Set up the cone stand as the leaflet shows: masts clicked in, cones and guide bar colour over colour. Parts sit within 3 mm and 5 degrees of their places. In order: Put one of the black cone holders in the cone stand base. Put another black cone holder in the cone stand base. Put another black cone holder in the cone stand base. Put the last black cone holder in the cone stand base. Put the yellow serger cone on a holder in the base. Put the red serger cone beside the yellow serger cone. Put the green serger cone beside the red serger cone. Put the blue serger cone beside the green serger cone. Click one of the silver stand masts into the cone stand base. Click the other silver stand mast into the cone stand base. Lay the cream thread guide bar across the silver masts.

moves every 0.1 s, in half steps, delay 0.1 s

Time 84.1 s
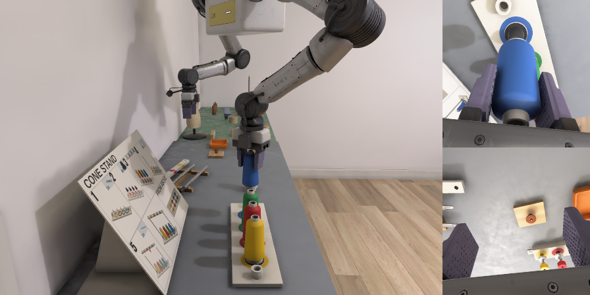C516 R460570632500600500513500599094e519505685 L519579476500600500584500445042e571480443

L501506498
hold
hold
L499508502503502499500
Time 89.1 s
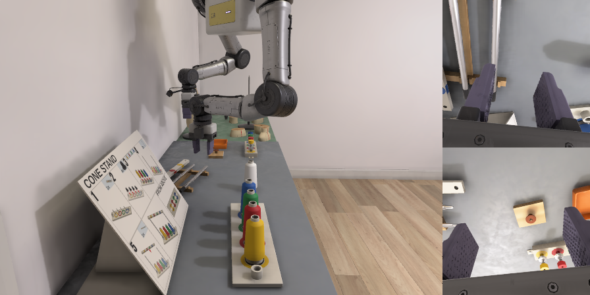C516 R460570632500600500513500599094e519505685 L479593554501600501594500467044e536533500

L484532534500496500500
L492522516
L497512505
L500506500
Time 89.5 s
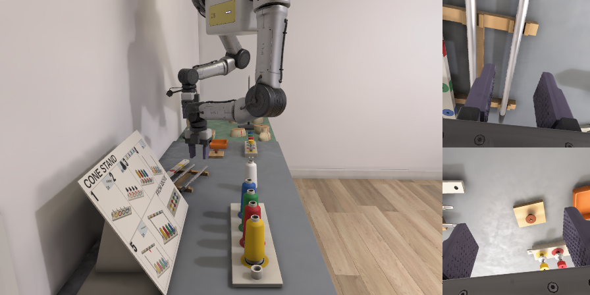C516 R460570632500600500513500599094e519505685 L475599561501600500595499470044e533534506

hold
hold
hold
L501506498
L498516499
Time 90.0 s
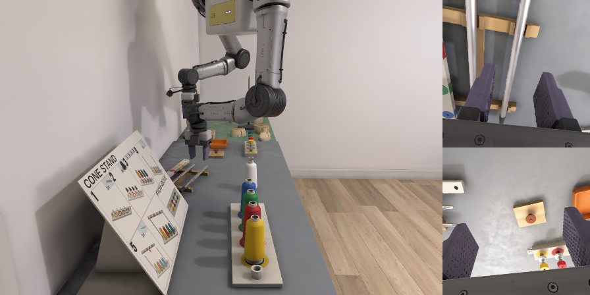C516 R460570632500600500513500599094e519505685 L475599561501600501595500470044e533534506

L498528499499500502500
L498540499
L500550500
L499550502e485500513
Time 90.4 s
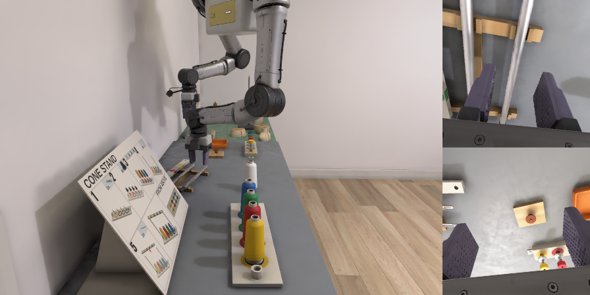C516 R460570632500600500513500599094e519505685 L475607561500600500595500469044e532535509

L500544500
L498536499500500500460
L500524500500500500460
L500512500500500500460
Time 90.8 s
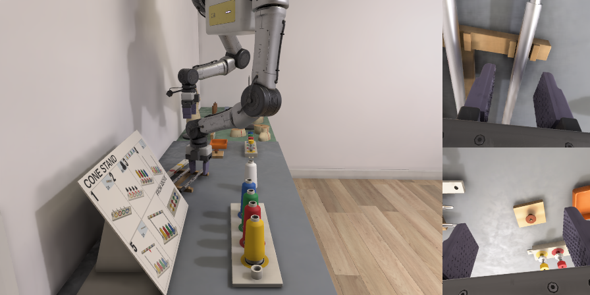C516 R460570632500600500513500599094e519505685 L475616561500600500595500469044e529535511

L500504500
hold
L500500500500500500462
hold
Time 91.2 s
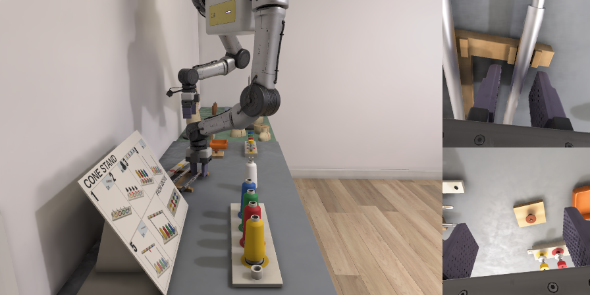C516 R460570632500600500513500599094e519505685 L475617561500600500595500469025e529535512

hold
hold
L500492500
L500482500
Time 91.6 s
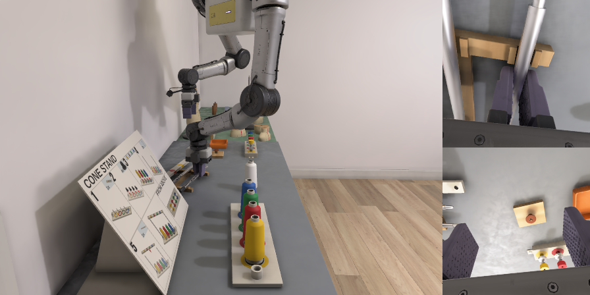C516 R460570632500600500513500599094e519505685 L475617561500600500595500469011e530535511

L499468497502498501500
L497456492502494501500
L497450483505484498500
L493450472511476496500e521496466
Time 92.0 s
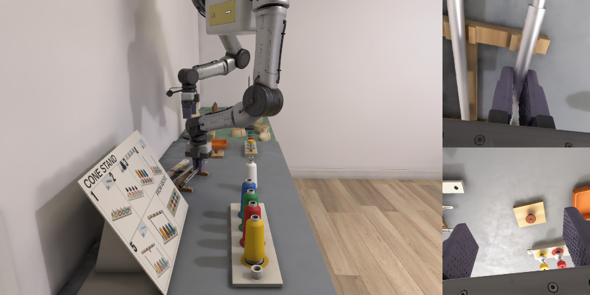C516 R460570632500600500513500599094e519505685 L475609560500600502596501473011e533535508

L491456458514466498500e525494461
L487460447518456500500e533492463
L488464446521452499500
L485466442521452501500
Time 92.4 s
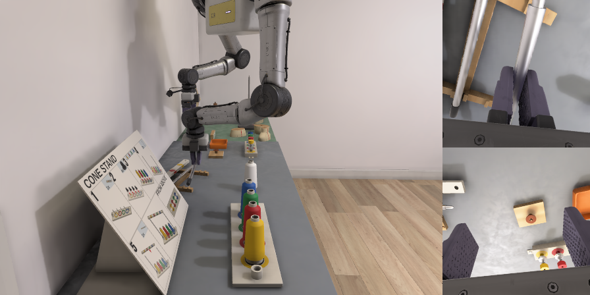C516 R460570632500600500513500599094e519504685 L472599550499599514600501502011e540533499

L484466441521452503500
L484466441520450505500
L483466443520450509500e543488479
L485468442519452511500e545488479
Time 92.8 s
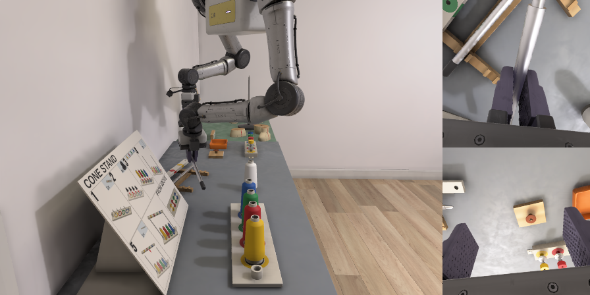C516 R460570632500600500513500599094e519505685 L469592537488595528592500539011e550530494

L489468435519452511500e550486484
L494468429518452513500e554482484
L501470419516452517500e563476484
L509474411516452518500e568474483
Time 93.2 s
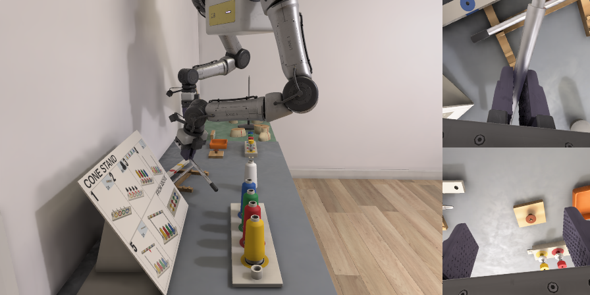C516 R460570632500600500513500599094e519505685 L467584522467588533572500570011e562526490

L517476404515452520500
L519476399514454522500
L522476398512454526500
L522476398509454527500
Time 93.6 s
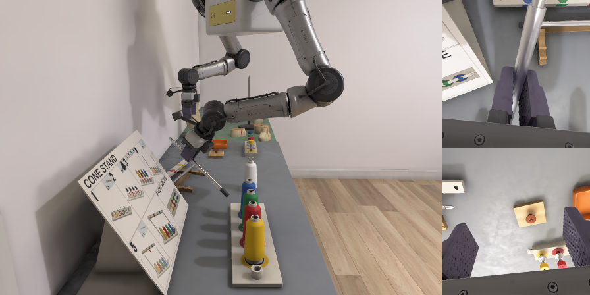C516 R460570632500600500513500599094e519505685 L470579500443577527542500591011e577519488

L523476396506452525500e550472506
L522476393503452526500
L522476393503454526500
L524476394501454527500e525500541
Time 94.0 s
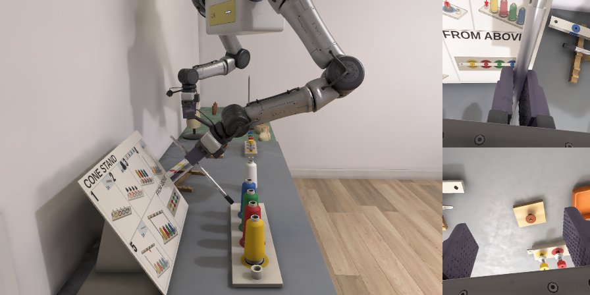C516 R460570632500600500513500599094e519505685 L476573477422563506507500600011e587514489

L524476394496452527500
L527478396494452526500
L527476393492452525500
L527474391491452524500
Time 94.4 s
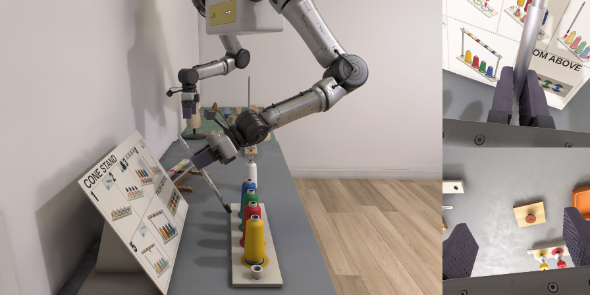C516 R460570632500600500513500599094e519505685 L481568453415545475472500596011e589516498

L528476394489452523500
L528476394487454523500
L533478398485454522500
L542480403484452519500
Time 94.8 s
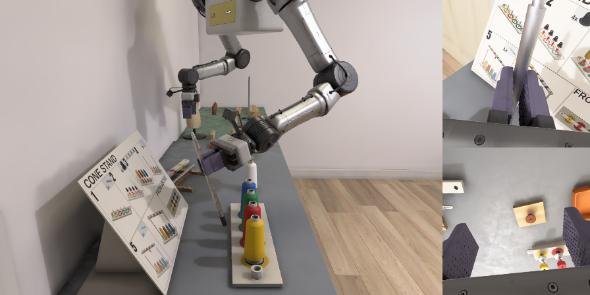C516 R460570632500600500513500599094e519505685 L488562429423526442440500580011e582522506

L557488417483452516500
L569494429482452514500
L581502441484454510500e456524532
L582510453487458509500e461518526
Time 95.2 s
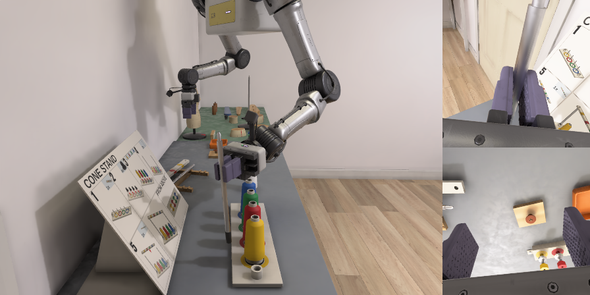C516 R460570632500600500513500599094e519505685 L503559411447509416415500553011e572528512

L569516466488466506500e471512510
L547518476492476503500
L524518487496486500500
L506514496
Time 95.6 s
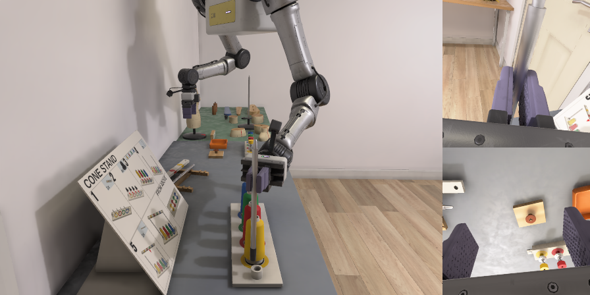C516 R460570632500600500513500599094e519505685 L517562404467500406406500533011e568530513

hold
L498502499
hold
hold
hold
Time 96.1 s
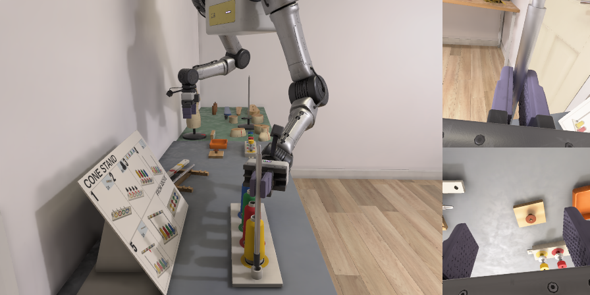C516 R460570632500600500513500599094e519505685 L517564404468500405405500532011e568530512

L499504502
L501508503
L502510501
L500510500
L498510499
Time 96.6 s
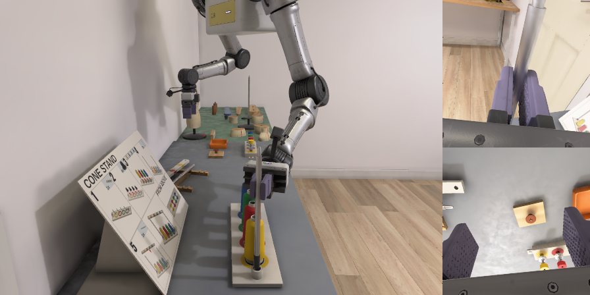C516 R460570632500600500513500599094e519505685 L517565404468500405405500532011e568530511

L500510500
L500510500
L500510500
L500510500
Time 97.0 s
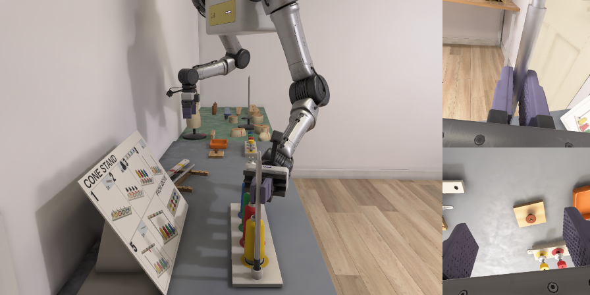C516 R460570632500600500513500599094e519505685 L517568404468500405405500532011e568529510

L500508500
hold
hold
L500500500501500503500
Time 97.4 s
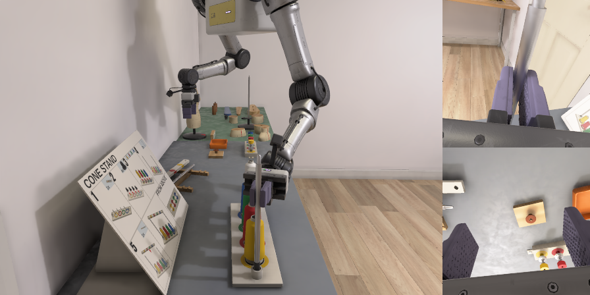C516 R460570632500600500513500599094e519505685 L517569404468500405405500532011e568529509

hold
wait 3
L497504501
L497508501
L499512502
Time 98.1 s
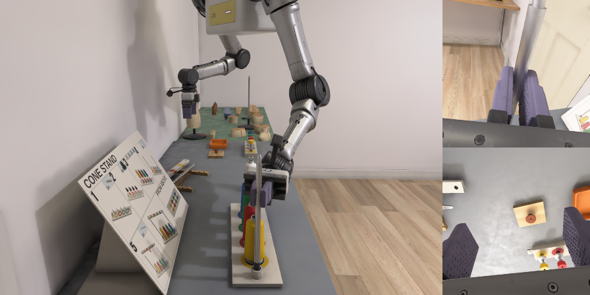C516 R460570632500600500513500599094e519505685 L517570404468500405405500532011e567529509

L499512502
L500516504
L498522508
L498524510
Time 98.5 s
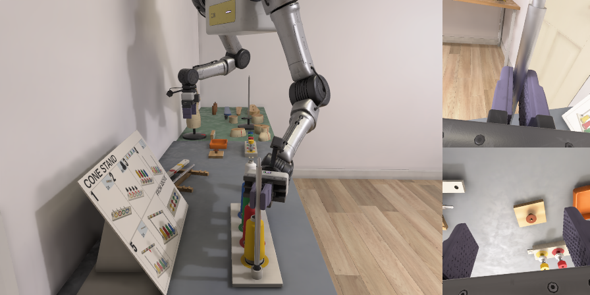C516 R460570632500600500513500599094e519505685 L517570404468499405405500532011e567529508

L499526511
L498526513504500500500
hold
hold
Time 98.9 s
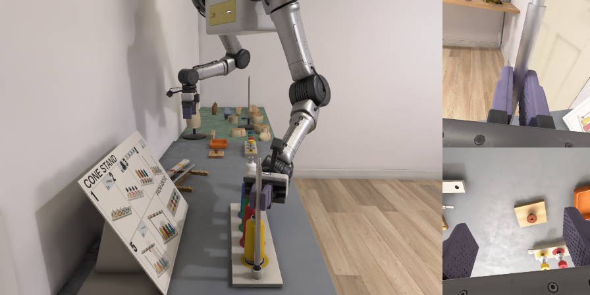C516 R460571632500600500513500599094e519505685 L517571404469497405405500531011e567529508

L499522511
L498518510
L498512508
L499506506
L498502504
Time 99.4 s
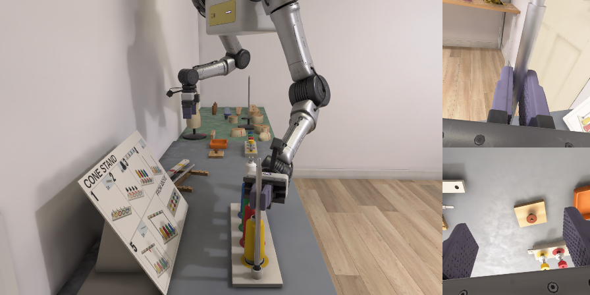C516 R460570632500600500513500599094e519505685 L517571404469497405405500532011e567529508

L498498504
hold
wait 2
L500500500500500500500
hold
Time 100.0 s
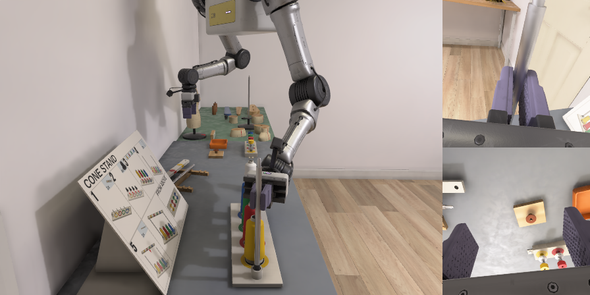C516 R460570632500600500513500599094e519505685 L517571404468499405405500532011e567529508

hold
hold
L499500502500500500521
hold
hold
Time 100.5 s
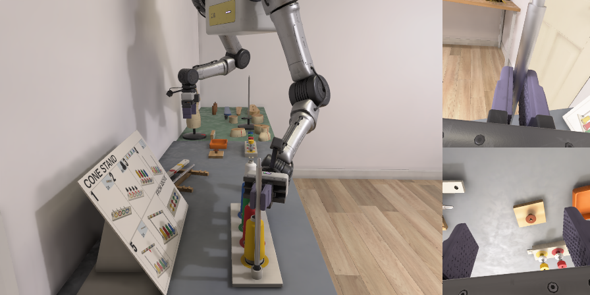C516 R460570632500600500513500599094e519505685 L517571404468499405405500532012e567529508

hold
hold
hold
L501500503
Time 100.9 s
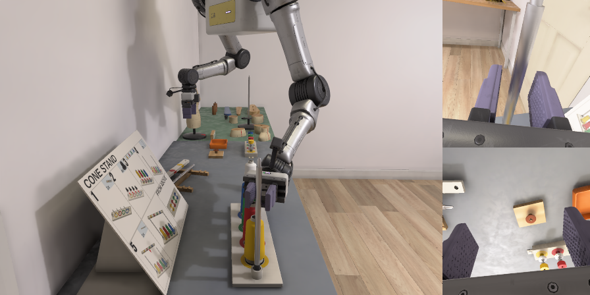C516 R460570632500600500513500599094e519505685 L517571404468499405405500532032e567529508

L504498511502500501500
L506498525
L510500545503502499500
L508502562505508498512
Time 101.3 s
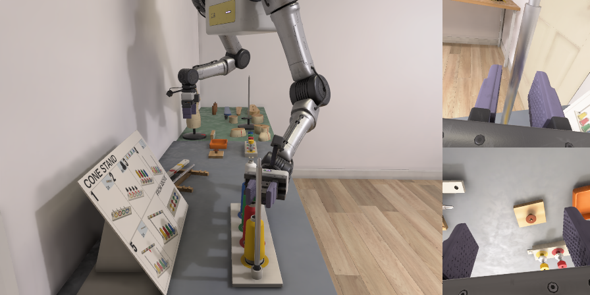C516 R460570632500600500513500599094e519505685 L518570409468500405405499532032e570529514

L501502578508518497500
L488502590512530494500
L473502594516540490500
L463504597519550487500
